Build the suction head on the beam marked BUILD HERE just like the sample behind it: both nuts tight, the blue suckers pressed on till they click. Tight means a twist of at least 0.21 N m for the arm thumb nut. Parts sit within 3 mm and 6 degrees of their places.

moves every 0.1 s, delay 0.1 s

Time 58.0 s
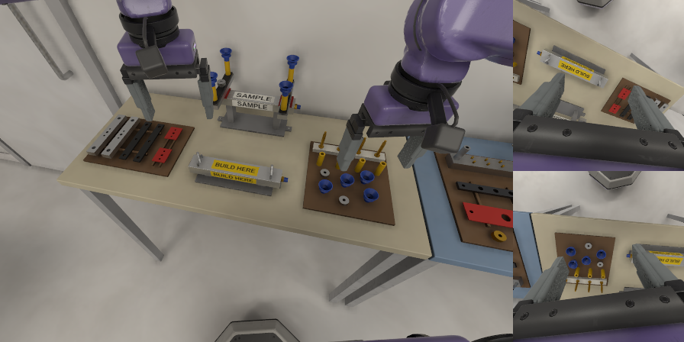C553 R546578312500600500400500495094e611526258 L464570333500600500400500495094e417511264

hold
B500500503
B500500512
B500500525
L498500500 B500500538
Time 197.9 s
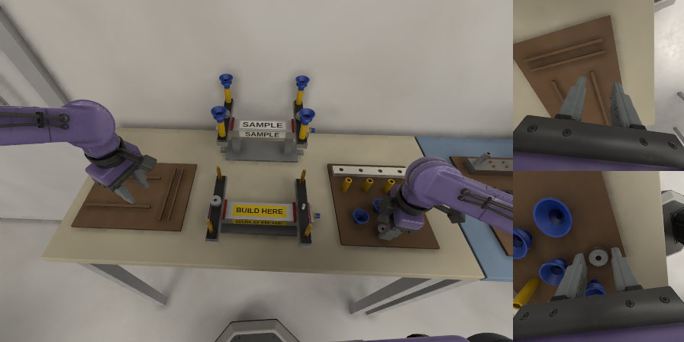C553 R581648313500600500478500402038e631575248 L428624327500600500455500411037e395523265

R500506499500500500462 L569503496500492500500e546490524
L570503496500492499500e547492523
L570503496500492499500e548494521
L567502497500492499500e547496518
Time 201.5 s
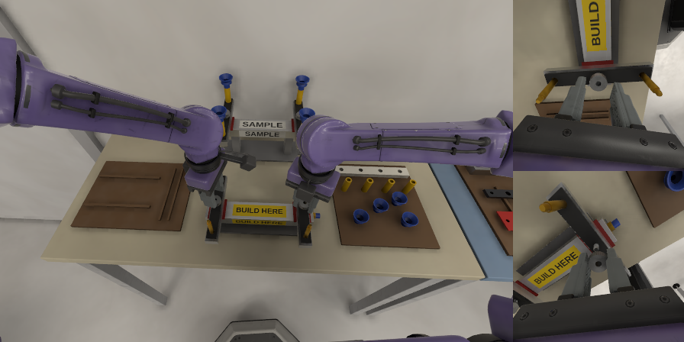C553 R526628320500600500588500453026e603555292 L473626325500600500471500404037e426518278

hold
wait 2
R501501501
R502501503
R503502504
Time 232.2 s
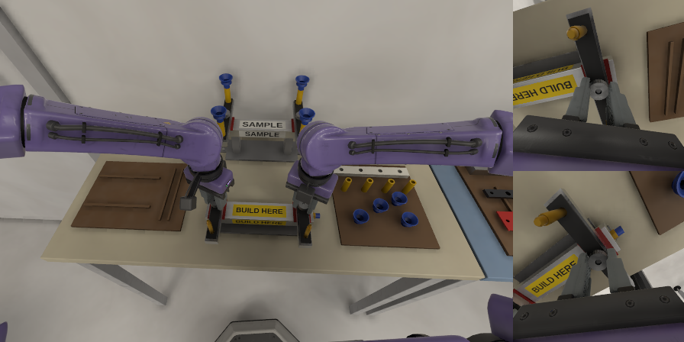C553 R527633322500600500588500453027e602554293 L472633325500600500411500546027e408539289

R500500500500564500500e494484498 L500500499500521500500e493510502
R501500500500573500500 L500500499500542500500
R501500500500576500500e491480497 L500500499500560500500e485524505
R501499499500577500500 L500500499500569500500
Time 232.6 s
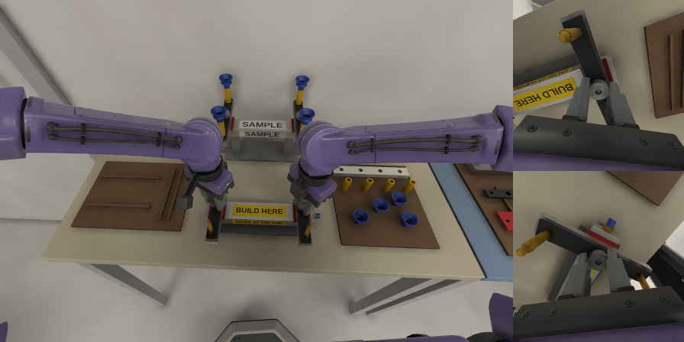C553 R527633322500600500551500414027e601550292 L472633325500600500419500559027e406540289

R501499499500578500500e489477497 L500500499500572500500e486526504
R501499499500578500500 L500500499500573500500
R501499499500578500500e485476496 L500500500500572500500e488526504
R501499499500577500500 L500500500500572500500
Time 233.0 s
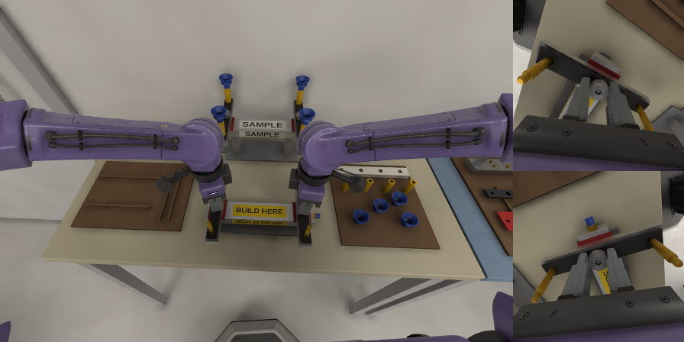C553 R527633322500600500472500404027e597543291 L473633324500600500480500598027e402548290

R501499498499577500500e482474495 L500500500500572500500e491525502
R501499498499577500500 L500500500500573500500
R500499498499578500500e477473493 L500500500500573500500e492523502
R500499498499578500500 L500500500500573500500
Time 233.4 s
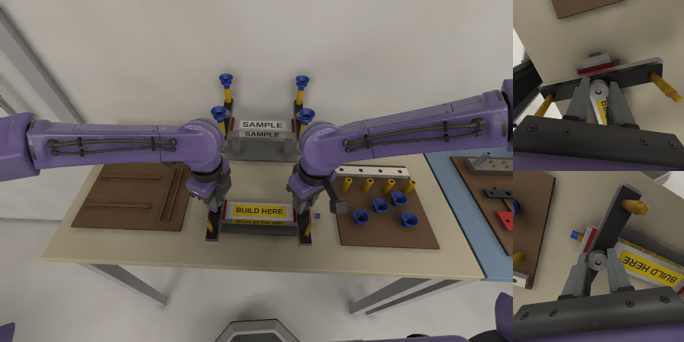C553 R527633322500600501411500455027e592535290 L473633324500600500553500584027e399555291

R500499498499578500500e473473491 L500500500500572500500e494523501
R500499498499578500500 L500499500500572500500
R500499498499578500500e468474489 L500499500500572500500e496522501
R499499498500578500500 L500499500500573500500
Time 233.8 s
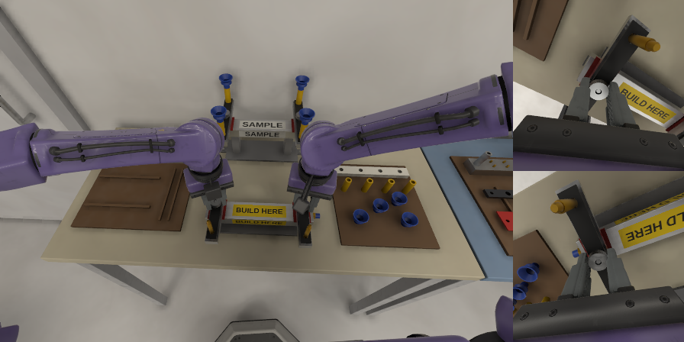C553 R527633322500600500406500535027e584526287 L472633324500600500597500524027e397562291

R499499498500578500500e463476487 L500499500500573500500e497521501
R499499498500578500500 L501499500500573500500
R499499498500578500500 L501499500500572500500e497520500
R499499498499574500500e448480482 L501499500500572500500
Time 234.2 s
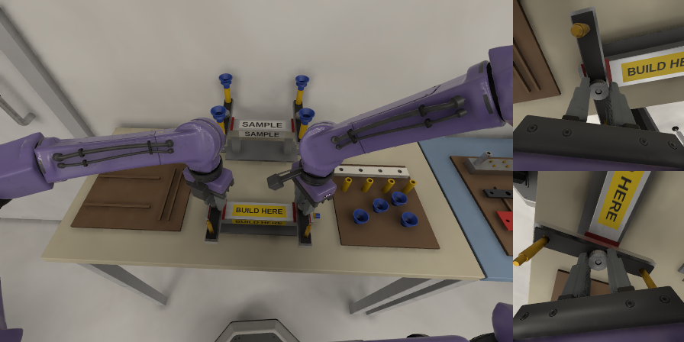C553 R527633322500600500462500593027e573519283 L472633324500600500586500449027e396568292

R499499499500555500500 L501499500500572499500
L501499500500569499500e498518499
L501499500500551499500
L501499500500531499500
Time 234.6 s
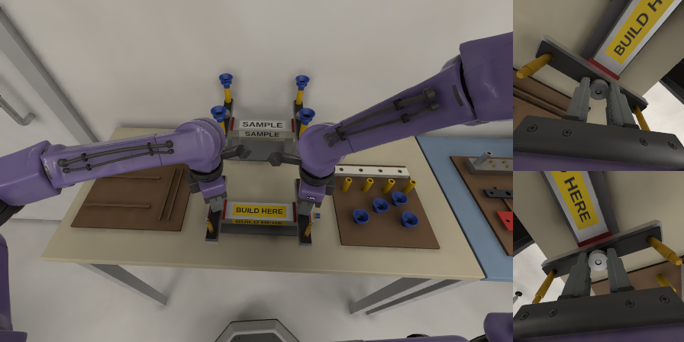C553 R528633322499600500526500597027e560514279 L472633325499600500528500404027e396573292

hold
hold
hold
hold
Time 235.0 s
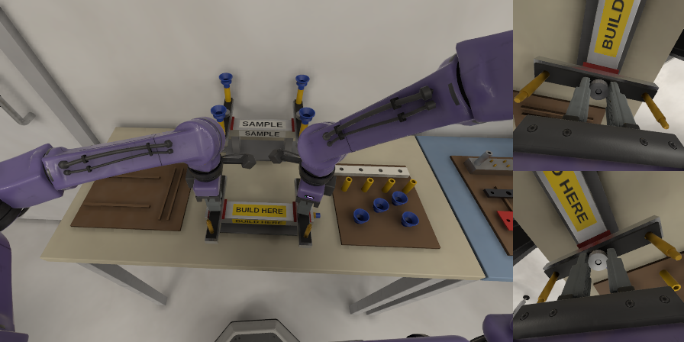C553 R528633322500600500530500595027e559513278 L472633325500600500501500400027e395575292

R499499499500500500515 L501499500500499499514
R499499499500500500511 L501499500500499499511
hold
hold
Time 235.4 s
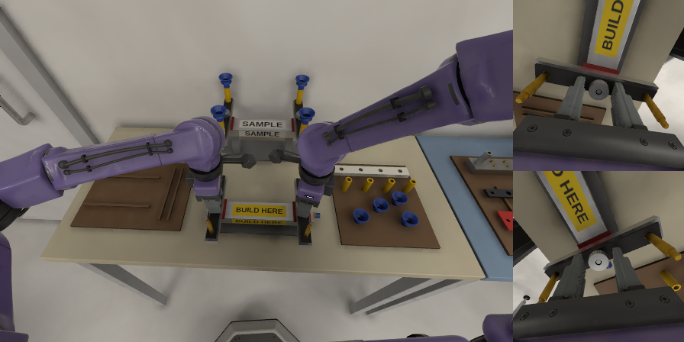C553 R527632322499600500530500595038e559513278 L473632325500600500501500400038e395575292

R500500500500496499500 L500500499500497500500
R500500500500479500500 L500500499500480500500
R500500500500458500500 L500500500500460500500e501491501
R500500500500442500500 L500500500500444500500
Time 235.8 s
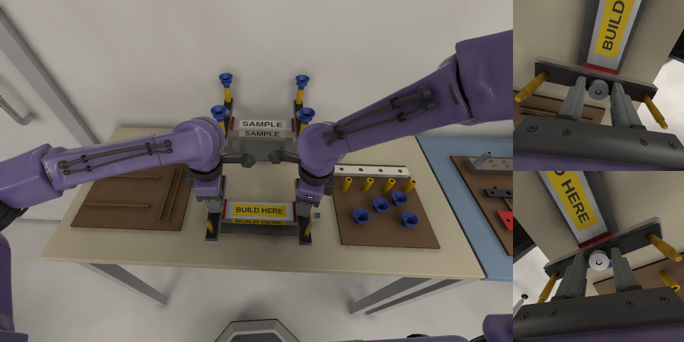C553 R527632322500600500525500597038e559513278 L473632325500600500505500400038e395575292

R500500500500433500500e535513514 L500500500500436500500e502485501
R500500500500430500500 L500500500500433500500
R500500500500429500500e539520513 L500499500500432500500e502483500
R500500500500429500500 L500499500500432500500
